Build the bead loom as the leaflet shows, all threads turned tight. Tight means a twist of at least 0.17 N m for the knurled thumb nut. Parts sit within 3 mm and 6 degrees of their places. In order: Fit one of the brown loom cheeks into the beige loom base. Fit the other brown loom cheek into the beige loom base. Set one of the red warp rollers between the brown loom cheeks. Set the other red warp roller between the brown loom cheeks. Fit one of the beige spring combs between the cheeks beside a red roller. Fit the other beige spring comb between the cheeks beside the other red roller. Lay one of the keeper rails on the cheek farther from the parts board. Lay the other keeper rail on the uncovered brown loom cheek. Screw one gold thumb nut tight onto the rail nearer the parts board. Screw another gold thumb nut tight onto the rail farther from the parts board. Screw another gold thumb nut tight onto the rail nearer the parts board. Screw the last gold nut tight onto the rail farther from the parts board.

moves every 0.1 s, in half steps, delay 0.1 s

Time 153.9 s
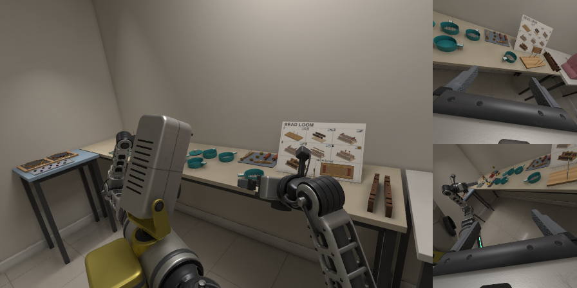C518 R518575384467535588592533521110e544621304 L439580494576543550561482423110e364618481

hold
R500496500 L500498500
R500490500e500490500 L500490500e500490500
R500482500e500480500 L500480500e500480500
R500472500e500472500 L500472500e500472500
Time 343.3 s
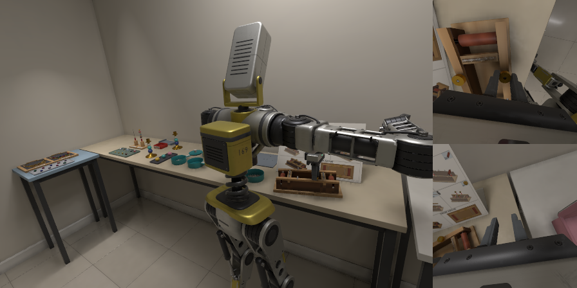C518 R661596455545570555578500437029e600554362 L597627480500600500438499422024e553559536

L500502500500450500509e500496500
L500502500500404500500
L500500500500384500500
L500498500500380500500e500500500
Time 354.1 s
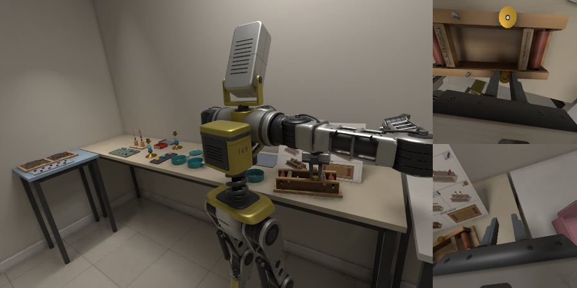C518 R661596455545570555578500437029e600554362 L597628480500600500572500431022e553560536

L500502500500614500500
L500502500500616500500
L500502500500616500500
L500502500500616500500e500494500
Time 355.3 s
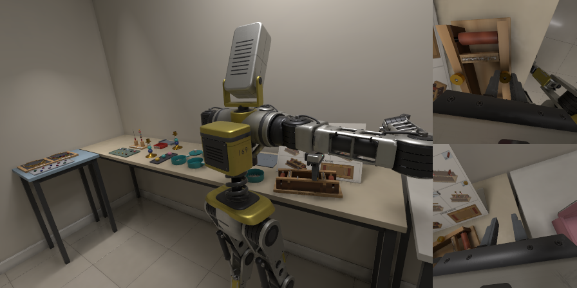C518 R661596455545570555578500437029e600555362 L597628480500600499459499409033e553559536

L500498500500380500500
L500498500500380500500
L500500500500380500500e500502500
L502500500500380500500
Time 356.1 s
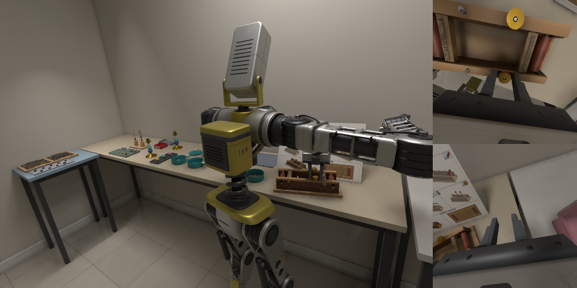C518 R661596455545570555578500437029e600554362 L597628480501600500595499469033e553560536

L500500500500380500500
L500500500498380500500e500502500
L500500500498380500500
L500500500500380500500
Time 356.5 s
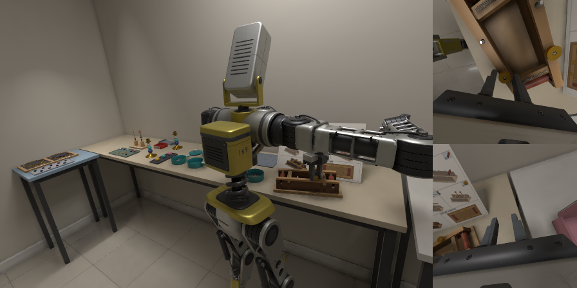C518 R661596455545570555578500437029e600554362 L597628480501600500577499564033e553561537

L500500500500380500500e500506498
L500498500500380500500
L500500500498380500500e500502500
L500500500498380500500
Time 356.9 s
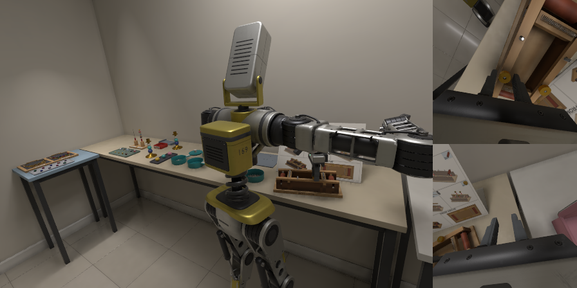C518 R661596455545570555578500437029e600554362 L597628480500600501498499600033e553562536

L500500500500380500500
L500500500500380502500e500506498
L500500500498380500500
L500500500500380500500
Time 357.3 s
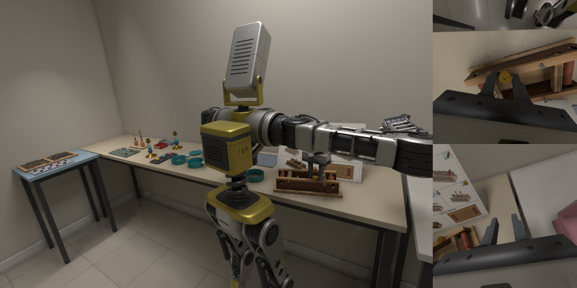C518 R661596455545570555578500437029e600554362 L597628480500600500428499569033e553563536

L498500500500384500500e498508502
L500500500500408500500
L500500500500436500481
L500500500500466500500
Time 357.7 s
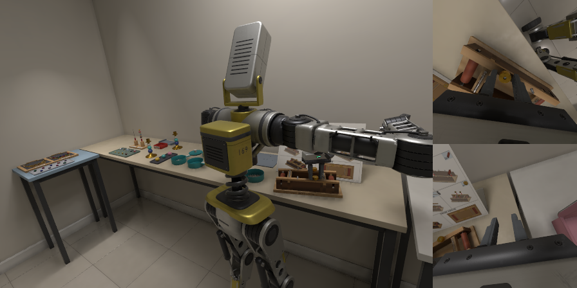C518 R661596455545570555578500437029e600554362 L597628480500600500400500495033e553565536

L500500500
hold
L500500500500508500500
L500500500500548500500e502488500
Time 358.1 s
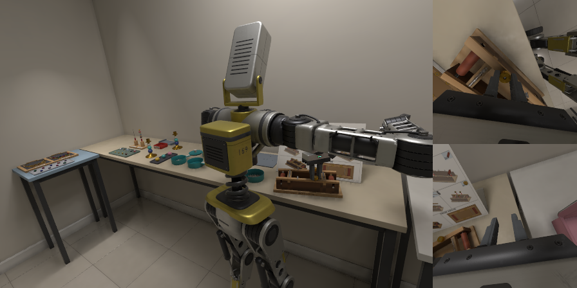C518 R661596455545570555578500437029e600554362 L597628480499600500402499480022e552565536

L500500500500590500500
L500500500500610500500
L500500500500614500500
L500500500500616500500e502490498
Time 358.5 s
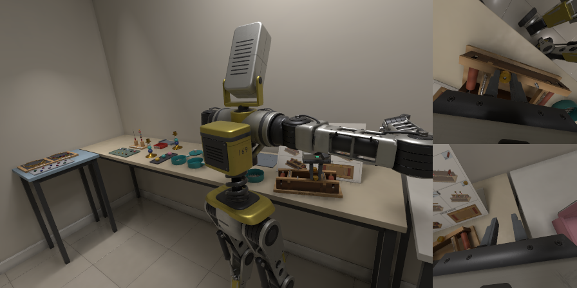C518 R661596455545570555578500437029e600554362 L597628480500600500410500544022e553564536

L500500500500616500500
L500500500500616500500
L500500500500614500500
L500500500500614500500e500490502
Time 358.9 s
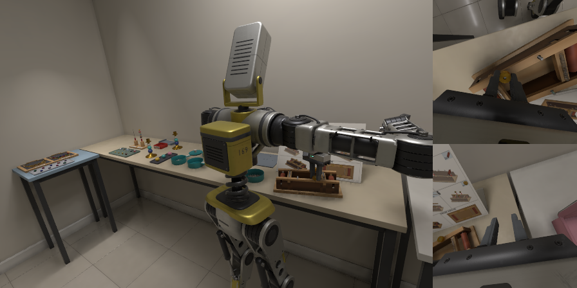C518 R661596455545570555578500437029e600554362 L597628480500600500465500594022e553562536

L500500500500616500500
L500500500500616500500
L500500500500614500500
L500500500500614498500e502492498
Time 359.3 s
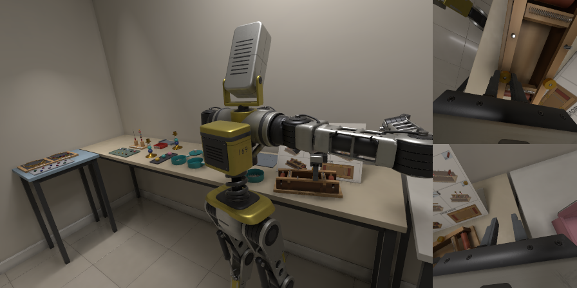C518 R661596455545570555578500437029e600554362 L597628480500600500557500582022e553561536

L500500500500616498500
L500500500500616498500
L500500500500614498500
L500500500500614498500e502492498
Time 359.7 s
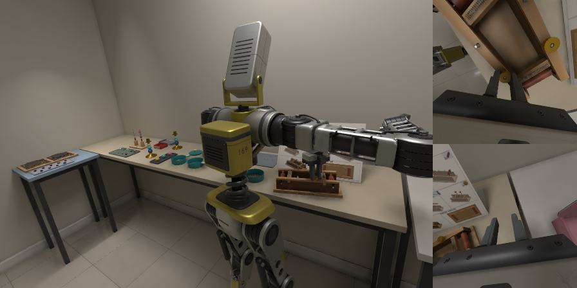C518 R661596455545570555578500437029e600554362 L597628480500600499599500510022e553560537

L500500500500616498500
L500500500500616498500
L500500500500616498500
L500500500500614500500e500494500
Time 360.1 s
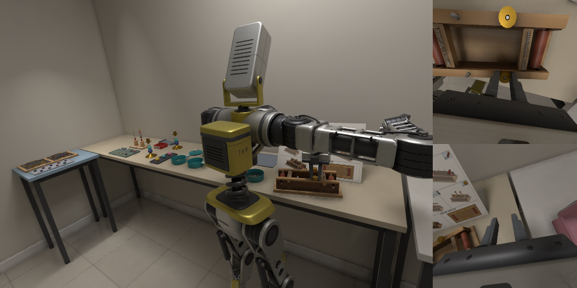C518 R661596455545570555578500437029e600554362 L597628480500600499579499439022e553560536

L500500500500614500500
L500500500500616498500
L500500500500616498500
L500500500502614500500e500496498
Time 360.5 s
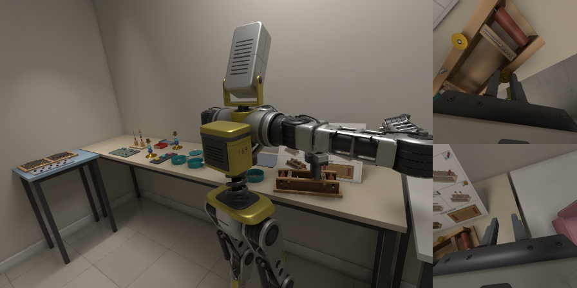C518 R661596455545570555578500437029e600554362 L597628480500600499495499400022e553559537

L500500500502606500500
L500500500500568500500
L500500500500526500500
hold
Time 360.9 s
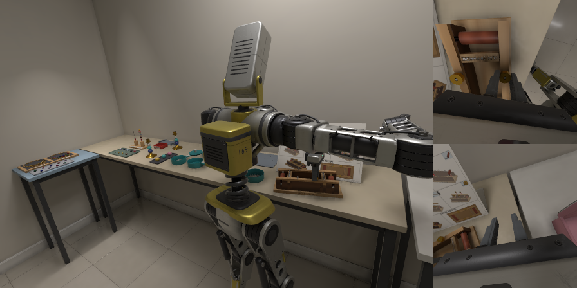C518 R661596455545570555578500437029e600554362 L597628480499600500439499420022e553559536

hold
L500500500500450500511e500498500
L500500500500400500500
L500500500500380500500e500500500
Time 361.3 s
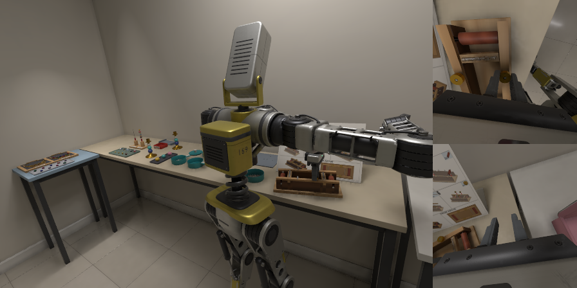C518 R661596455545570555578500437029e600554362 L597628480500600500459499409033e553559536

L500500500500380500500
L500500500500380500500e500496502
L500500500500380500500
L502500500500380500500
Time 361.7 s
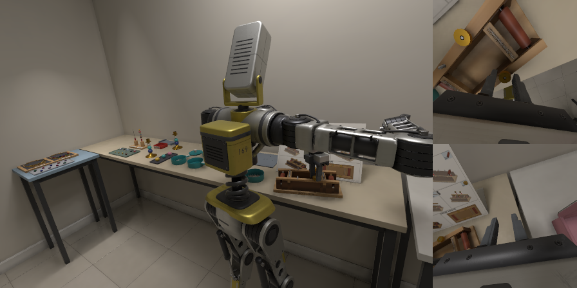C518 R661596455545570555578500437029e600554362 L597628480500600499535499406033e553559536

L500500500500380500500
L500500502500380500500e500500500
L500500500500380500500
L500500500500380500500
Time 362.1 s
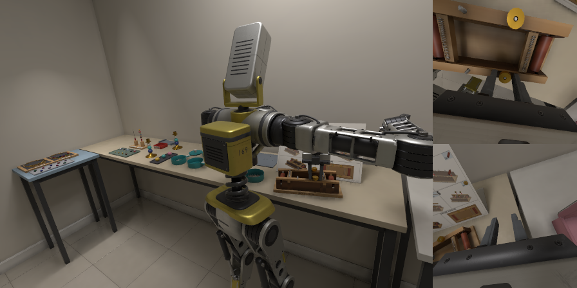C518 R661596455545570555578500437029e600554362 L597628480501600500598499480033e553560536

L500502500498380500500e500506500
L500502500498380500500
L500500500500380500500
L500500500500380500500e500498500
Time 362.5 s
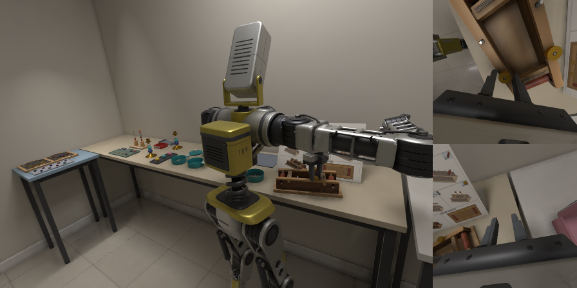C518 R661596455545570555578500437029e600554362 L597628480501600500577499564033e553561536

L500500500500380500500
L500498500500380502500
L500500500498380502500
L500500500498380500500e500504500
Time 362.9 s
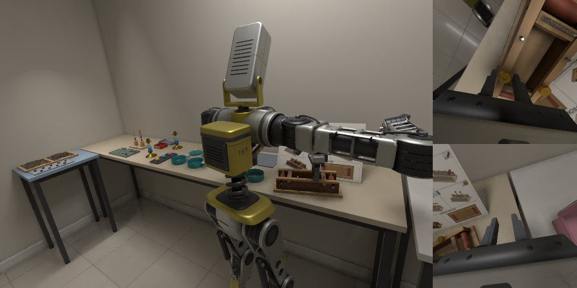C518 R661596455545570555578500437029e600554362 L597628480500600500498500600033e553562536

L500500500500380500500
L500500500500380500500
L498500500500380500500
L500500500500380500500e498506502
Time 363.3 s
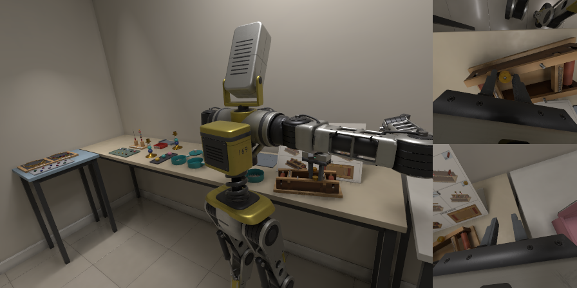C518 R661596455545570555578500437029e600554362 L597628480500600500428500569033e553563536

L500500500500384500500
L500502500500408500500
L500500500500436500481e500502500
L500500500500466500500
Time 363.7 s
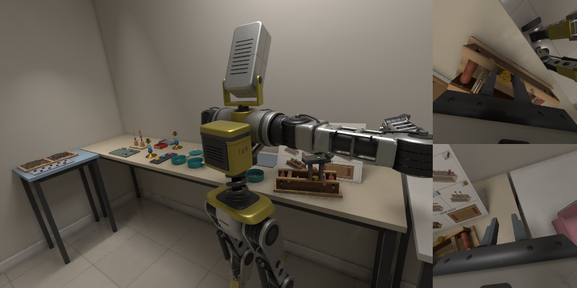C518 R661596455545570555578500437029e600554362 L597628480500600500401500490031e552565536

hold
hold
L500500500500508500500
L500500500500544500500
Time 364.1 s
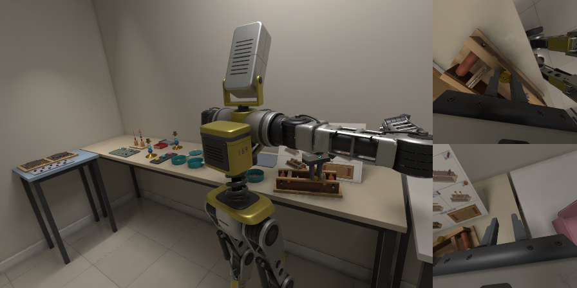C518 R661596455545570555578500437029e600554362 L597628480500600500402500481023e553565536

L500500500500584500500
L500500500500604500500e502486500
L500500500500608500500
L500500500500608500500
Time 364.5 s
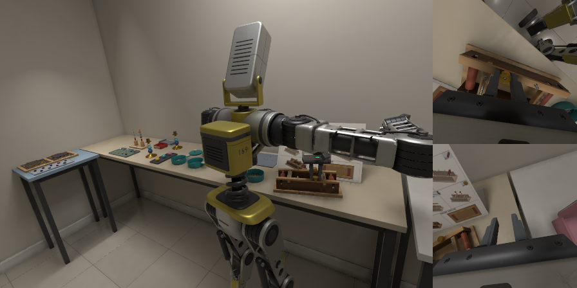C518 R661596455545570555578500437029e600554362 L597628480500600500409500541023e553563536

L500500500500608500500
L500500500500608500500
L500500500500608500500e502488498
L500500500500608500500
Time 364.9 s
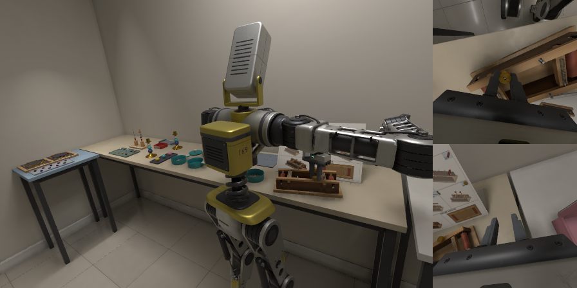C518 R661596455545570555578500437029e600554362 L597628480500600500466500594023e553562536

L500500500500610500500
L500500500500610500500
L500500500500608498500
L500500500500608498500e502490498
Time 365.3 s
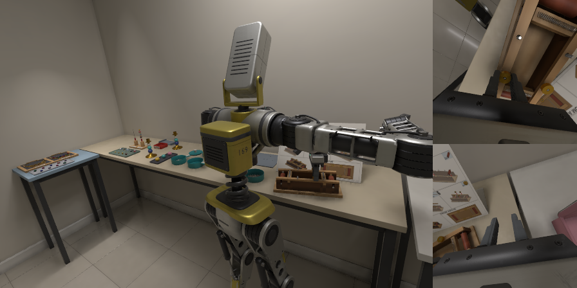C518 R661596455545570555578500437029e600554362 L597628480500600500546500589023e553562536

L500500500500608500500
L500500500502608500500
L500500500502608500500
L500500500500608500500
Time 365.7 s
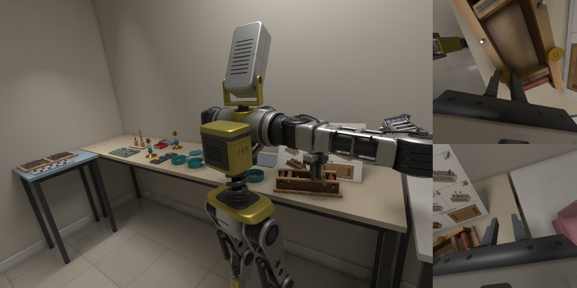C518 R661596455545570555578500437029e600554362 L597629480500600500596500529022e553561536

L500500500500608500500e500492502
L500500500500608500500
L500500500500600500500
L500500500500564500500
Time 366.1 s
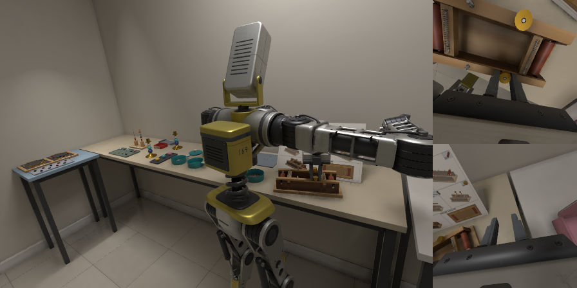C518 R661596455545570555578500437029e600554362 L597629480500600499588500452022e553560536

L500500500500526498500
hold
hold
L500500500500502500513
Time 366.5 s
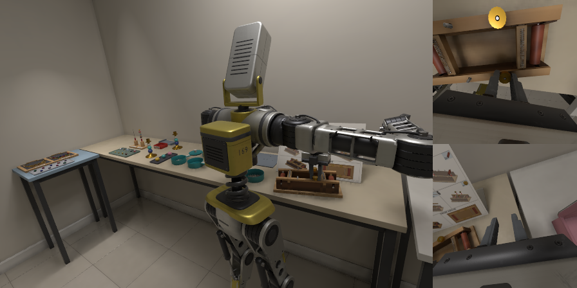C518 R661596455545570555578500437029e600554362 L597629480501600500577499436023e553560536

hold
hold
hold
L500496500
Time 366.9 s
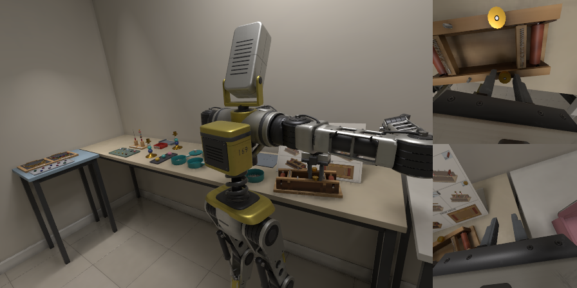C518 R661596455545570555578500437029e600554362 L597629480501600500577499436036e553560536

L500480500
L500460502500500500505
L496438509500494500500e498462512
L490428520500486500500e489454524
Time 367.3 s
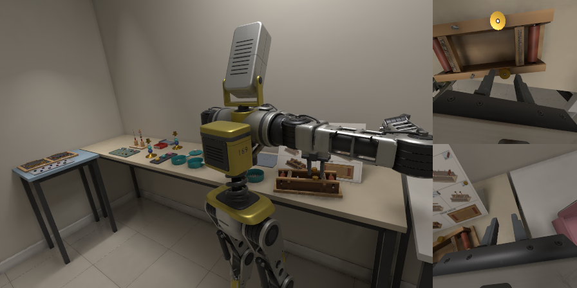C518 R661596455545570555578500437029e600554362 L597620481501600500578499437041e553555538

L476444548500470500500
L462472576500454502500
L454490595500442502500
L451498602500436502500
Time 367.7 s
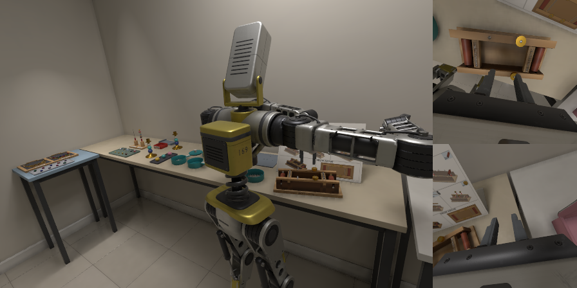C518 R661596455545570555578500437029e600554362 L589612496501600500593499464041e544550552

L448500604500434502500e424490584
L448500606500434502500e419486575
L448500606500434500500
L448502606500434500500
